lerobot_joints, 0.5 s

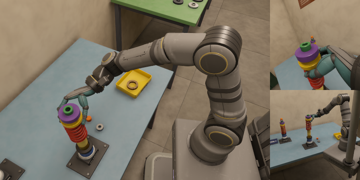R joints 23 18 4 110 79 56 -51, 524 31 314, 0 83 -56, 100 -1 -1, 52, tips 13 5 105, 19 70 105, 4 70 105. Torso joints 534. Base. Camera 320 298 852, 4 -60 -80, -99 -11 4
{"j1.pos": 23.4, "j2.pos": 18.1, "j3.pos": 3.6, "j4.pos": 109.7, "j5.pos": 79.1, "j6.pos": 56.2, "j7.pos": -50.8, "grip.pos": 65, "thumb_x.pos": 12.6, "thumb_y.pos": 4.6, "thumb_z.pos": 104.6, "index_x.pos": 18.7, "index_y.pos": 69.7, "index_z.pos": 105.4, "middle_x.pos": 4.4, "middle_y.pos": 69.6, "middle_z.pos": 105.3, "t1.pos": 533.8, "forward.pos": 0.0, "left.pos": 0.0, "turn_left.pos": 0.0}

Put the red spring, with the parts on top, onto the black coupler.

{"j1.pos": 23.6, "j2.pos": 20.1, "j3.pos": 3.8, "j4.pos": 110.5, "j5.pos": 80.8, "j6.pos": 55.6, "j7.pos": -54.1, "grip.pos": 47, "thumb_x.pos": 18.1, "thumb_y.pos": 50.6, "thumb_z.pos": 90.6, "index_x.pos": 17.7, "index_y.pos": 45.9, "index_z.pos": 100.4, "middle_x.pos": 4.4, "middle_y.pos": 45.4, "middle_z.pos": 97.3, "t1.pos": 534.1, "forward.pos": 0.0, "left.pos": 0.0, "turn_left.pos": 0.0}
